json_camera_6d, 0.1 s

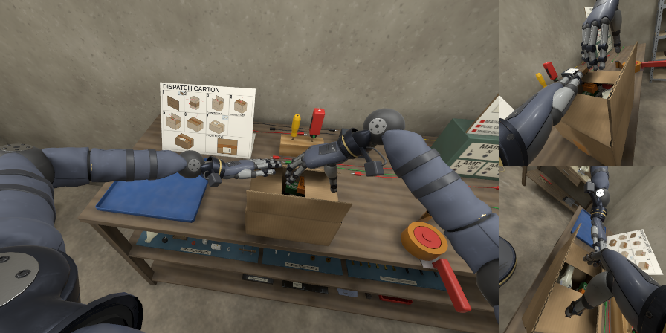R 165 48 594, 0 70 72, -97 -18 18, 96, tips 15 -12 123, 21 106 124, 4 106 126, -13 107 122, -28 103 103. L 25 71 677, 48 71 51, -75 64 -18, 29, tips 55 -104 74, 27 -144 97, 4 -152 103, -16 -146 96, -39 -123 85. Base. Head 23 46. Camera 694, 0 -70 -71
{"right": {"position": [0.165, 0.048, 0.594], "rotation": [-0.257, 0.693, -0.674, -0.966, -0.181, 0.182], "gripper": 0.096, "thumb": [0.015, -0.012, 0.123], "index": [0.021, 0.106, 0.124], "middle": [0.004, 0.106, 0.126], "ring": [-0.013, 0.107, 0.122], "little": [-0.028, 0.103, 0.103]}, "left": {"position": [0.025, 0.071, 0.677], "rotation": [0.457, 0.297, -0.838, -0.749, 0.637, -0.182], "gripper": 0.029, "thumb": [0.055, -0.104, 0.074], "index": [0.027, -0.144, 0.097], "middle": [0.004, -0.152, 0.103], "ring": [-0.016, -0.146, 0.096], "little": [-0.039, -0.123, 0.085]}, "base": [0.000, 0.000, 0.000], "head": [0.409, 0.795]}

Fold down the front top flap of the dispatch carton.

{"right": {"position": [0.194, 0.038, 0.567], "rotation": [-0.356, 0.666, -0.656, -0.934, -0.254, 0.249], "gripper": 0.096, "thumb": [0.015, -0.012, 0.123], "index": [0.021, 0.106, 0.124], "middle": [0.005, 0.107, 0.125], "ring": [-0.013, 0.107, 0.122], "little": [-0.028, 0.104, 0.102]}, "left": {"position": [0.026, 0.091, 0.690], "rotation": [0.458, 0.310, -0.833, -0.750, 0.638, -0.176], "gripper": 0.029, "thumb": [0.056, -0.104, 0.074], "index": [0.027, -0.144, 0.097], "middle": [0.004, -0.152, 0.103], "ring": [-0.019, -0.143, 0.099], "little": [-0.039, -0.122, 0.086]}, "base": [0.000, 0.000, -0.001], "head": [0.410, 0.795]}
